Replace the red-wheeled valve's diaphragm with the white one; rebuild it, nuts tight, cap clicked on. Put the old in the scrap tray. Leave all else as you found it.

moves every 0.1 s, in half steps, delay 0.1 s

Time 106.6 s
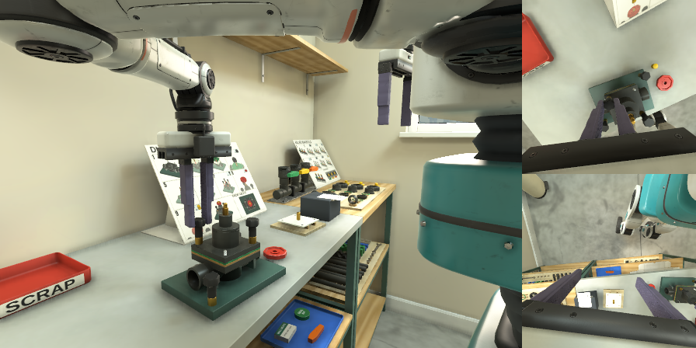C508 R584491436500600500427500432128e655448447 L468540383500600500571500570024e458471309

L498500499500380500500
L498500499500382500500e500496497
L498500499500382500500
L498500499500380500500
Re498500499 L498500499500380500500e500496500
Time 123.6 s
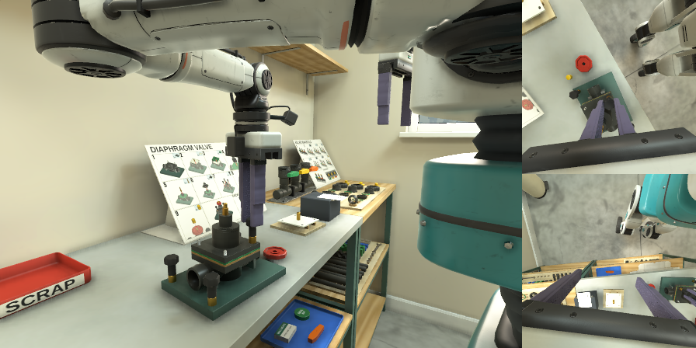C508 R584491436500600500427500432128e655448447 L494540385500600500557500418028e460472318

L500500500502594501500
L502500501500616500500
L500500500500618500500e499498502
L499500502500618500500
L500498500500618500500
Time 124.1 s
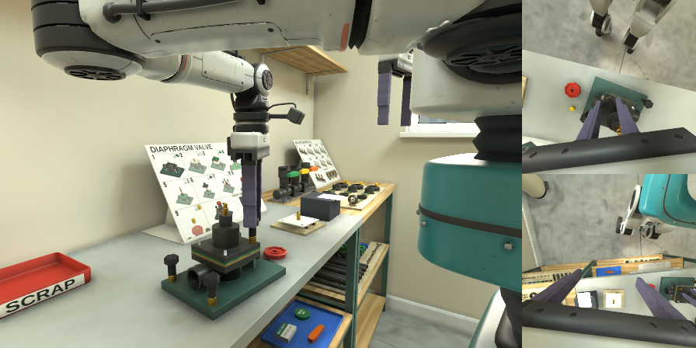C508 R584491436500600500427500432128e655448447 L494540385500600500470500404032e460472318

L500500500500620500500e499498502
L500500500500620500500
L500500500500618500500
L500500500500618500500
L500500500502618501500e499498502
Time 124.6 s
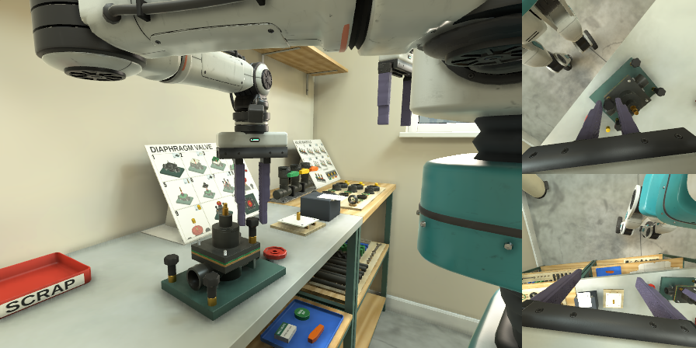C508 R584491436500600500427500432128e654448447 L494540385500600500401500485032e460473318

L500500500502618501500
L500500500500618500500
L500500500500618500500e500498503
L500500500500618500500
L500500500502620501500
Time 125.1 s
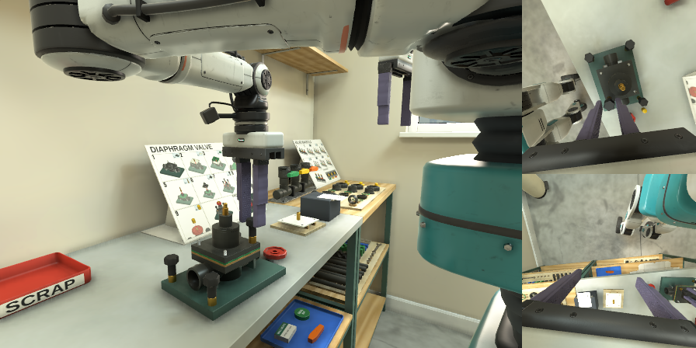C508 R584491436500600500427500432128e654448447 L494540385500600500442500582032e460473318

L500500500502620501500e499498502
L500500500500618500500
L500500500500618500500
L500500500500618500500e499500502
L500500500502618501500
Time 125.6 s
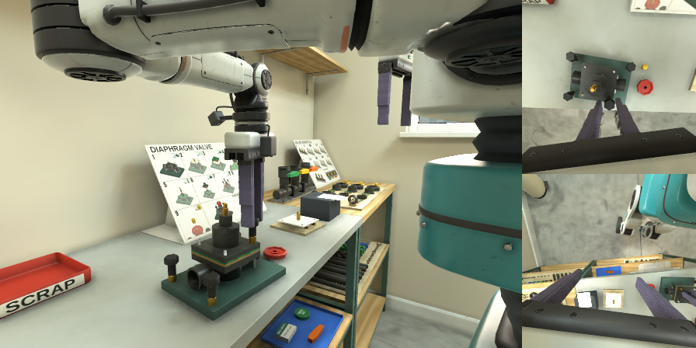C508 R584491436500600500427500432128e654448447 L494540385500600500548500588032e460473318

L500500500502618501500
L500500500500618500500e499498502
L500500500500610500484
L500500500500570500500
L500500500500528500500
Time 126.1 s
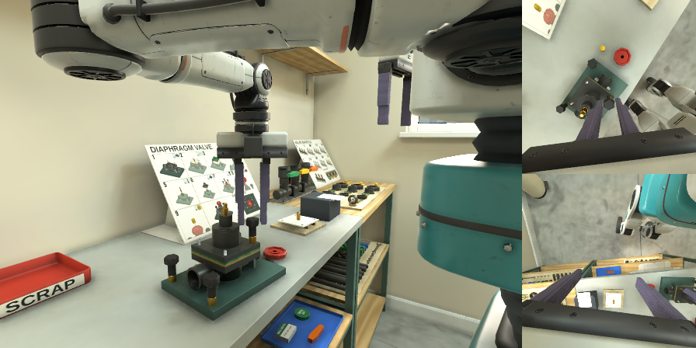C508 R584491436500600500427500432128e654448447 L494540385500600500600500503032e460472318

hold
hold
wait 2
L500500500500450500500
L500500500500400500500e499496502
L499500502500382500500
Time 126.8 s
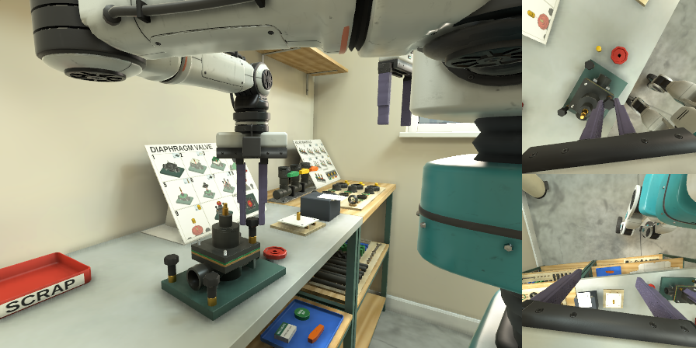C508 R584491436500600500427500432128e654448447 L494540385500600500599500512025e460473318

L499500502500382500500
L499500502500382500500e499500502
L497500500500380500500
L497500500500380500500e498498499
L497500500500380500500
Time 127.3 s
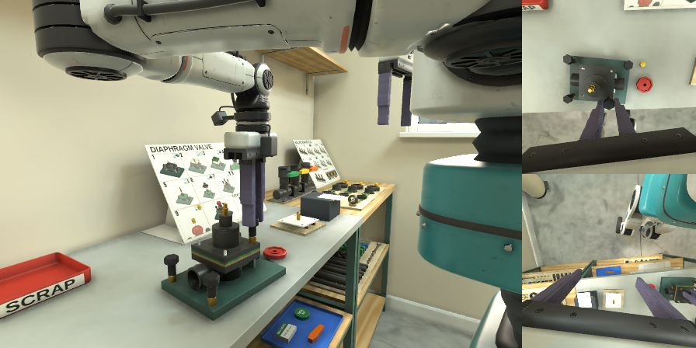C508 R584491436500600500427500432128e654448447 L494540385500600500534500594025e460473318

L496500499500380500500
L497500497500382500500e497498497
L497500497500382500500
L497500497500380500500
L498500496500380500500e497498497
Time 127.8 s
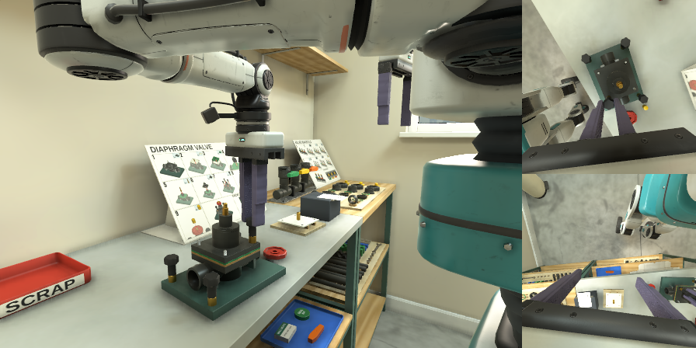C508 R584491437500600500427500432128e654448447 L494540386500600500431500572025e460472318

L498500496500380500500
L498500496500380500500
L499500494500382500500e497498497
L499500494500382500500
L501500496500380500500
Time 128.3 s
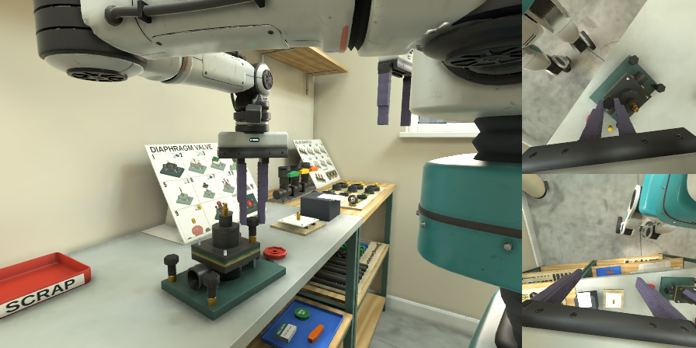C508 R584491437500600500427500432128e654448447 L494540386500600500405500469025e460472318

L501500496500380497500e497498497
L501500496500382497500
L503500497501382498500
L503500497501380498500e497500497
L503500497501380498500
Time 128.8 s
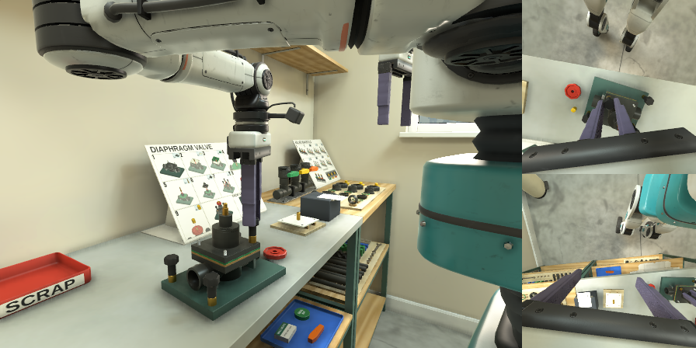C508 R584491436500600500427500432128e655448447 L493540386499600500486500401025e460472318

L501500498501390498510
L503500500501432498508
L503500500501486498500
L503500500501548498500e497496497
L500500500500594500500
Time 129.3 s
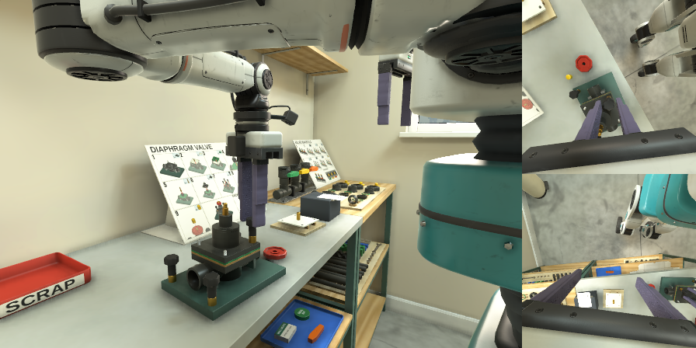C508 R584491436500600500427500432128e655448447 L494540385500600500556500417035e460473318

L498500499500614500500
L500500500500618500500e498500499
L500500500500618500500
L500500500500618500500
L500500500500620500500e499500502
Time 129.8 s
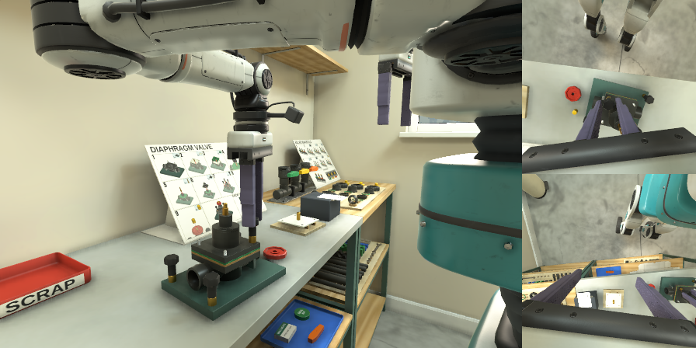C508 R584491436500600500427500432128e655448447 L494540385500600500460500408033e460472318

L499500502500620500500
L500500500502618501500e500498500
L500500500500618500500
L500500500500618500500
L500502500500618500500e499498502
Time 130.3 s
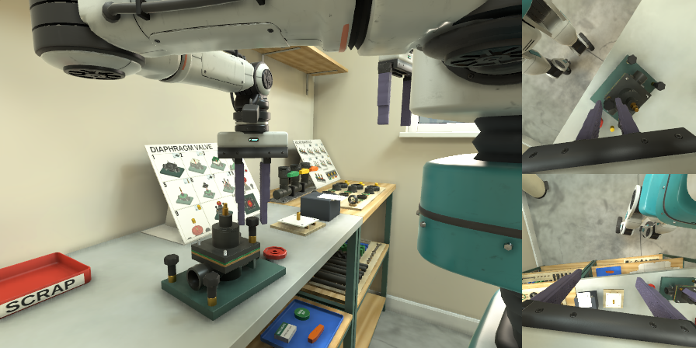C508 R584491436500600500427500432128e654448447 L494540385500600500400500496033e460472318

L500500500502618501500
L500498500502618501500
L500500500500620500500
L500500500499620502500e499496502
L500500500502618501500
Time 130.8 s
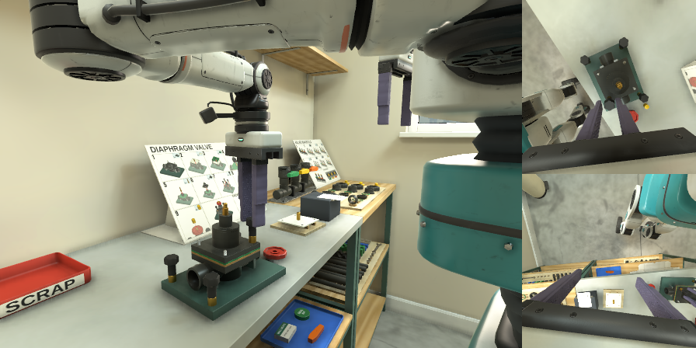C508 R584491436500600500427500432128e654448447 L494540385500600500452500588033e460473318

L500500500502618501500
L500502500500618500500
L500500500500618500500e499496502
L500500500500618500500
L500500500500618500500
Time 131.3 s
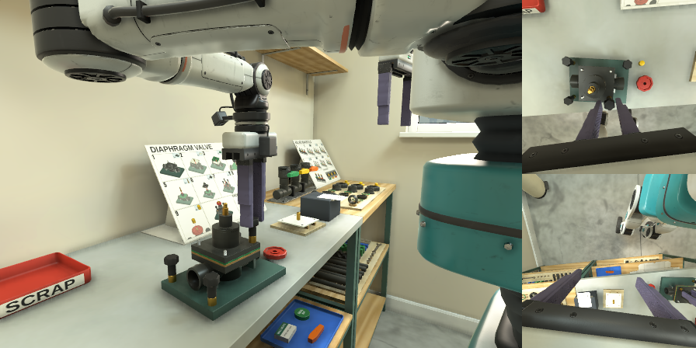C508 R584491436500600500427500432128e655448447 L494540385500600500557500582033e460473318

L500500500500618500500
L500500500502610501483e499496502
L500500500502570501500
L500500500500528500500
hold
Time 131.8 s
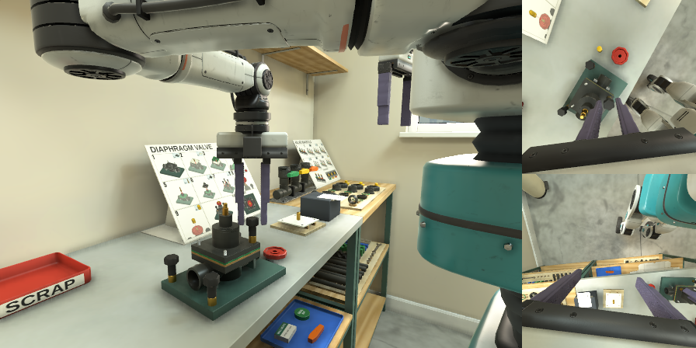C508 R584491436500600500427500432128e654448447 L494540385500600500600500500033e460472318

L500500500
hold
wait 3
L500500500500450500500
L500500500500400500500
L500500500498382499500e499498502
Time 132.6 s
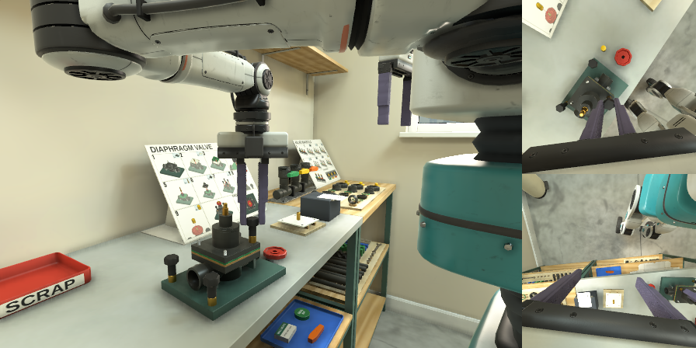C508 R584491436500600500427500432128e654448447 L494540385500600500597500523025e460472318

L500500500500382500500
L498500499500382500500
L498500499501382498500e498500499
L498500499501380498500
L498500499501380498500
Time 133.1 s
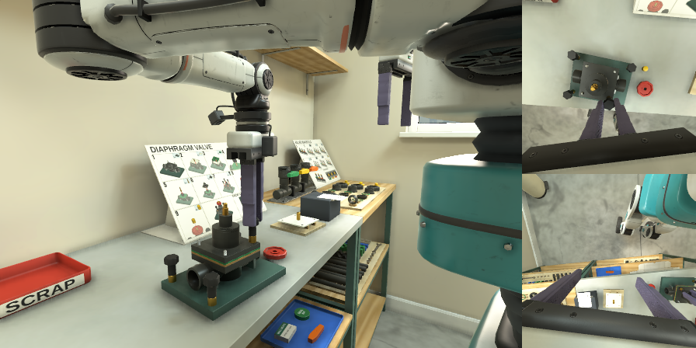C508 R584491437500600500427500432128e654448447 L494540385500600500523500597025e460472318

L498500499501380498500e498498499
L498500499500382500500
L498500499500382500500
L497500497500380500500e497498497
L498500496500380500500
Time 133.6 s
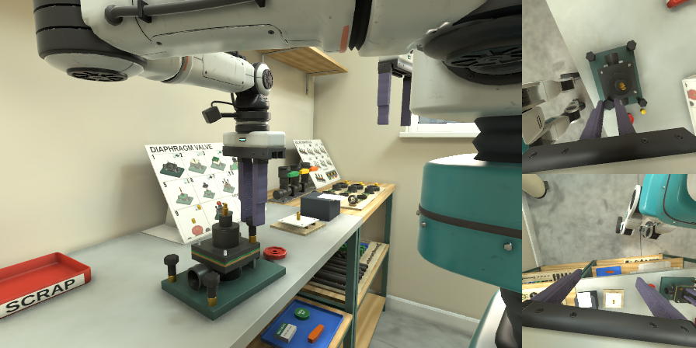C508 R584491436500600500427500432128e654448447 L494540386500600500423500564025e460473318

L498500496500380500500
L500500497500382500500e497498497
L500500497500382500500
L500500497500380500500
L500500497500380500500e498498496
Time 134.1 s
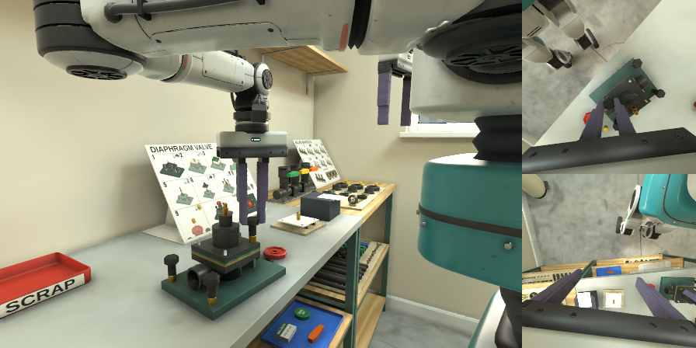C508 R584491436500600500427500432128e654448447 L494540386500600500409500458025e460472318

L500500497500382500500
L500500497500382500500
L500500497500380500500e497498497
L501500498500380500500
L501500498500382500500
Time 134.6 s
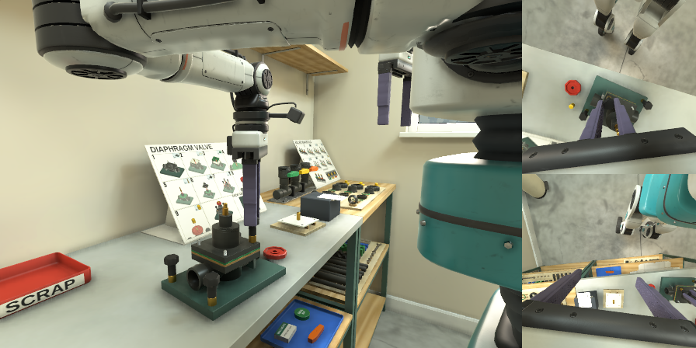C508 R584491436500600500427500432128e655448447 L494540386500600500498500400025e460472318

L501500498501390498510e497498497
L501500498501432498508
L501500498500486500500
L501500498500546500500
L500500500500594500500
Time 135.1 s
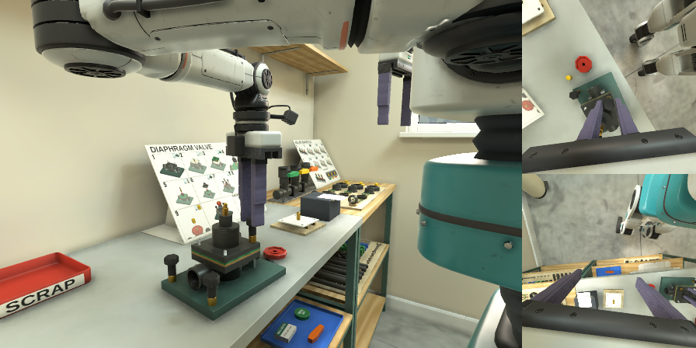C508 R584491436500600500427500432128e655448447 L494540385500600500552500414034e460472318

L499500502500616500500
L499500502500618500500e498496499
L500500500502618501500
L500500500502618501500
L500500500500618500500
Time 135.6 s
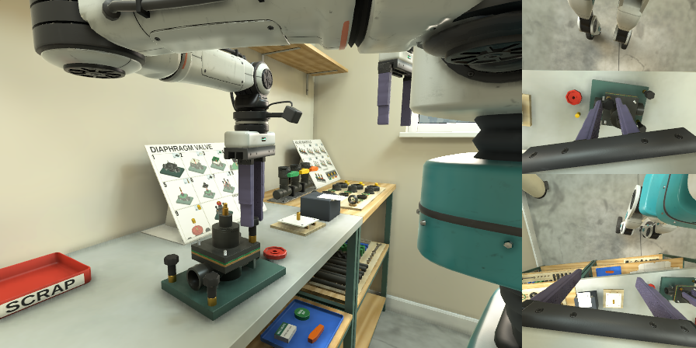C508 R584491436500600500427500432128e655448447 L494540385500600500450500414033e460472318

L500500500500618500500e499498502
L500500500500620500500
L500500500499620502500
L500500500499618502500e499498504
L500500500500618500500
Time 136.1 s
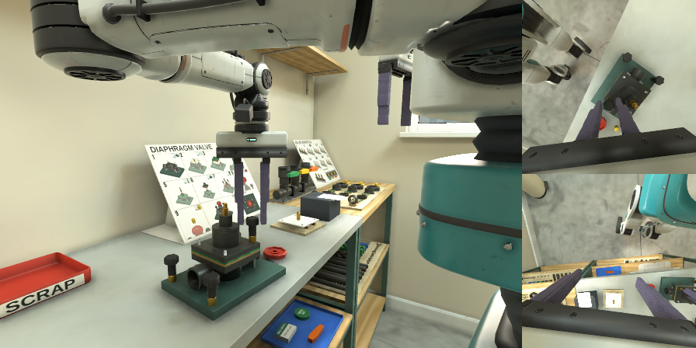C508 R584491436500600500427500432128e655448447 L494540385500600500400500507033e460473318

L500500500500618500500
L500500500500618500500e499500502
L500500500502618501500
L500500500502618501500
L500500500500618500500e499498502
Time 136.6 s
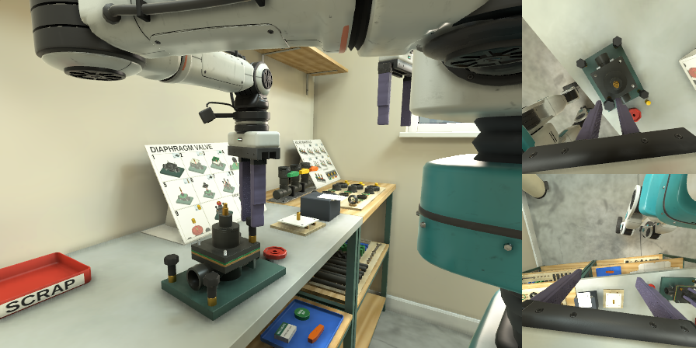C508 R584491436500600500427500432128e654448447 L494540385500600500462500592033e460472318

L500500500500620500500
L500500500500620500500
L500500500500618500500e499498502
L500500500500618500500
L500500500502618501500
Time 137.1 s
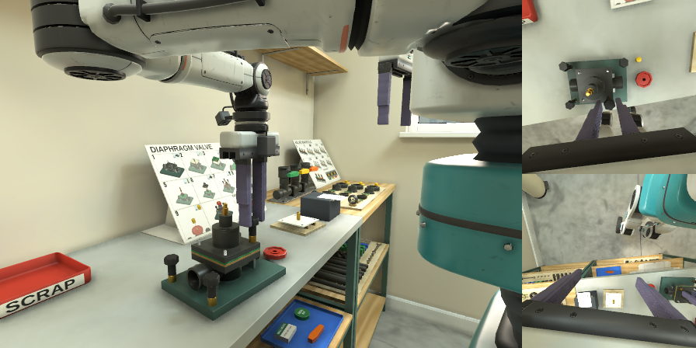C508 R584491436500600500427500432128e654448447 L494540385500600500566500575033e460472318

L500500500500618500500e499500502
L500500500500610500483
L502500501500570500500
L500500500500528500500
hold
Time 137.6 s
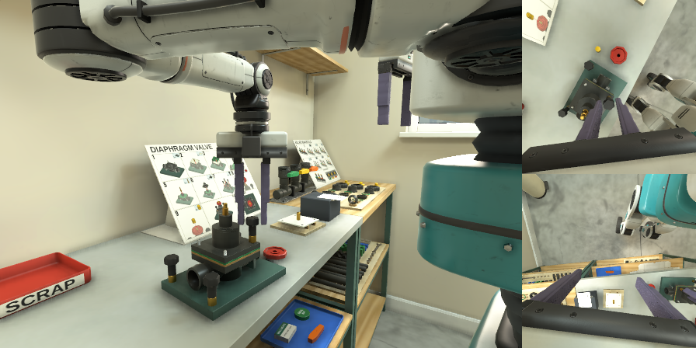C508 R584491436500600500427500432128e654448447 L494540385500600500600500498033e460473318

hold
hold
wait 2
L500500500500450500500e499496502
L500500500500400500500
L500500500500382500500
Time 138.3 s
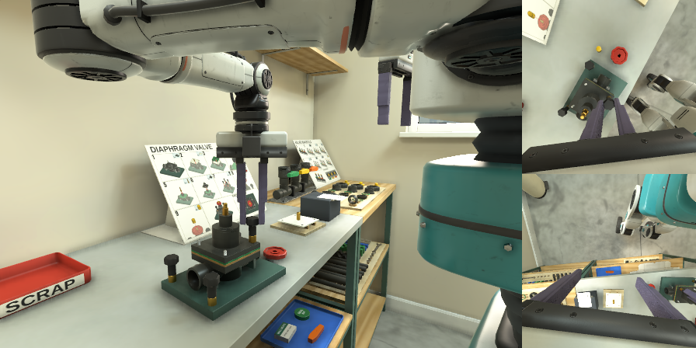C508 R584491436500600500427500432128e654448447 L494540385500600500599500511024e460472318

L500500500500382500500e498498499
L498500499500382500500
L498500499500380500500
L498500499500380500500e498498499
L498500499500380500500
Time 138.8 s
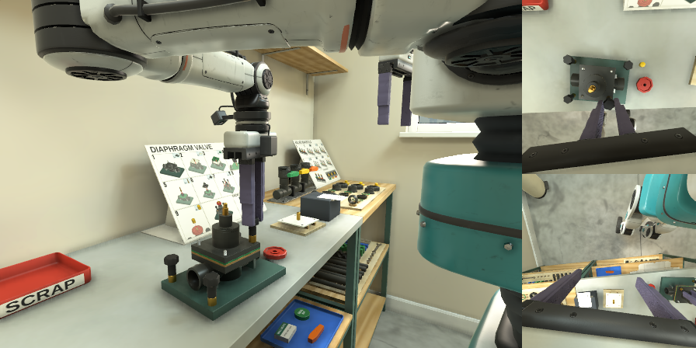C508 R584491436500600500427500432128e654448447 L494540385500600500534500594024e460473318

L498500499500382500500
L498500499500382500500e498500499
L498500499500380500500
L498500499500380500500e498498499
L498500496500380500500
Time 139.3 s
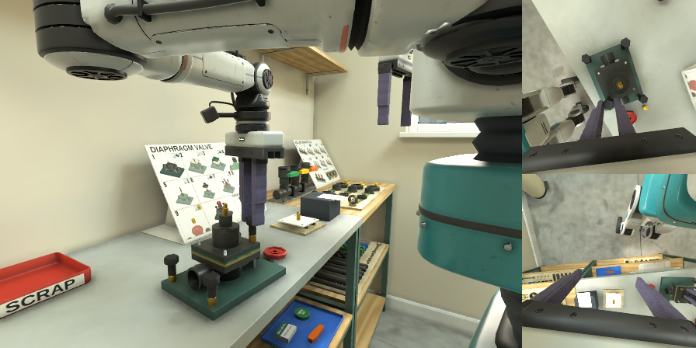C508 R584491436500600500427500432128e654448447 L494540386500600500430500572024e460472318

L498500496500380500500e498498499
L500500497500382500500
L500500497500382500500e498498499
L500500497500382500500
L500500497500380500500
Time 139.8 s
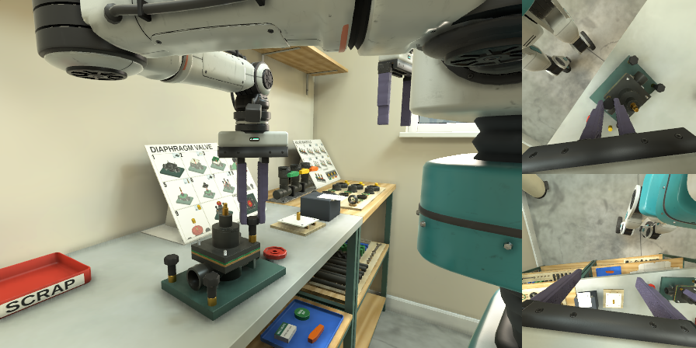C508 R584491436500600500427500432128e654448447 L494540386500600500405500469024e460472318

L500500497501380498500e497498497
L500500497501382498500
L501500498500382500500
L501500498501380498500e498498499
L501500498501380498500
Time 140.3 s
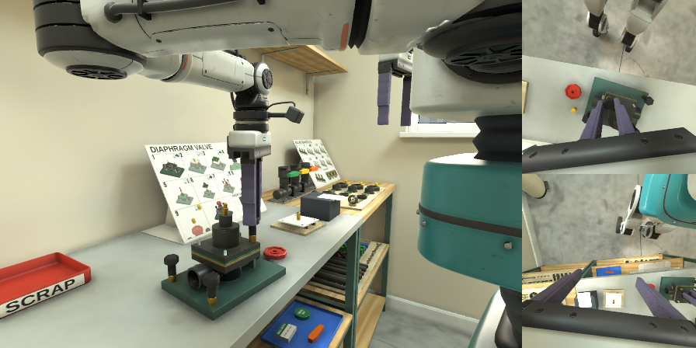C508 R584491436500600500427500432128e655448447 L494540386500600500486500401024e460472318

L501500498500390500510
L501500498500432500508
L501500498500484500500
L501500498500546500500e498496499
L501500498500596500500
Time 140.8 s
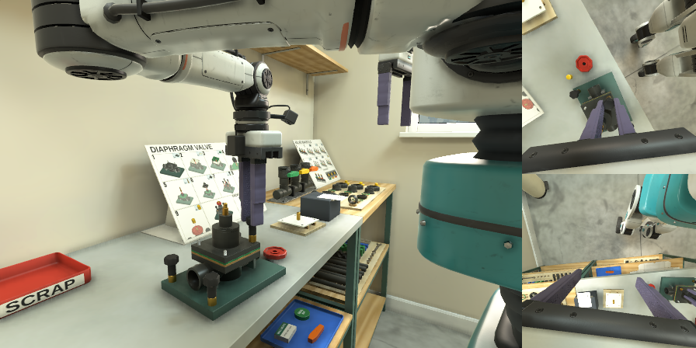C508 R584491436500600500427500432128e655448447 L494540385500600500556500417024e460472318

L499500502500616500500
L499500502500618500500e498500499
L500500500500618500500
L500500500500620500500
L500500500500620500500e498498499
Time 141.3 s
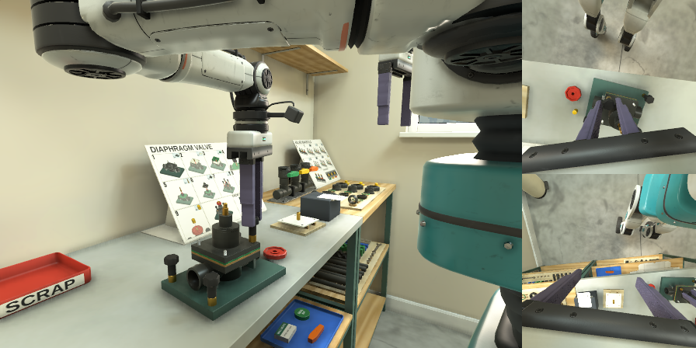C508 R584491436500600500427500432128e655448447 L494540385500600500460500408032e460472318

L500500500500618500500
L500500500500618500500
L500500500500618500500e499500502
L500500500502618501500
L500500500502618501500
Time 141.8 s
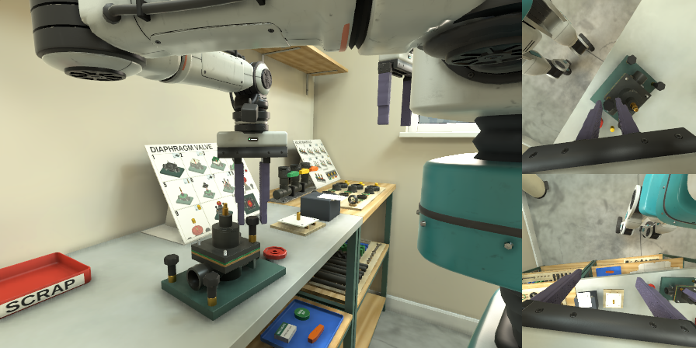C508 R584491436500600500427500432128e655448447 L494540385500600500400500496032e460472318

L500500500500618500500e500498503
L499500502500618500500
L500500500500620500500
L501500498502620501500e499498502
L500500500502618501500
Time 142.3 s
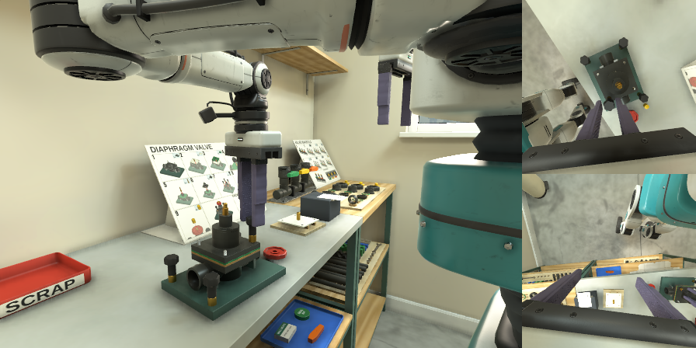C508 R584491436500600500427500432128e654448447 L494540385501600500452500588032e460473318

L500500500500618500500
L500500500500618500500e499500504
L500500500502618501500
L500500500502618501500
L500500500500618500500e500498503
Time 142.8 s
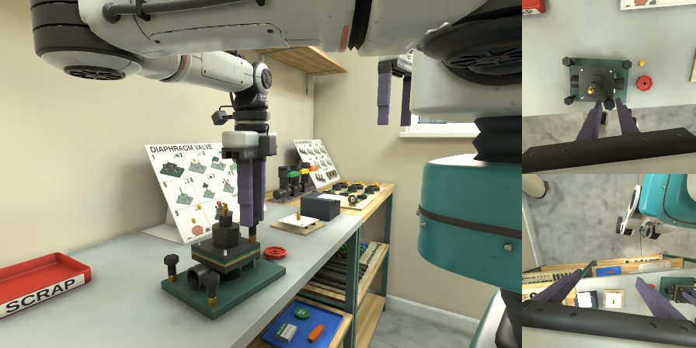C508 R584491436500600500427500432128e654448447 L494540385500600500557500582032e460472318

L499500502500618500500
L500500500500610500483
L501500498500570500500
L500500500500528500500
hold
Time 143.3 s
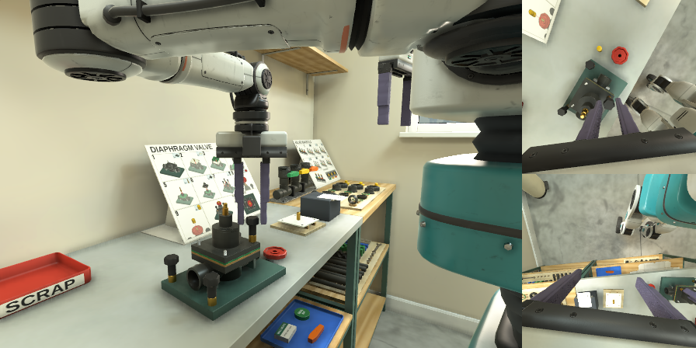C508 R584491436500600500427500432128e654448447 L494540385500600500600500500032e460473318

hold
hold
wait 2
L500500500500450500500e499496502
L500500500500400500500
L500500500500382500500
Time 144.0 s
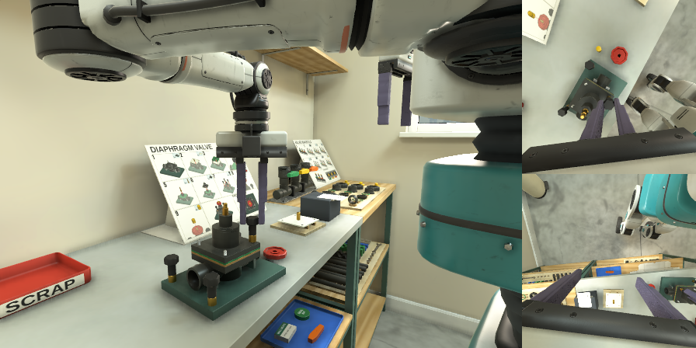C508 R584491436500600500427500432128e654448447 L494540385500600500599500512024e460473318

L499500502500382500500e499496502
L499498502500382500500
L497498500500380500500
L497498500500380500500e499498502
L497498500500382500500
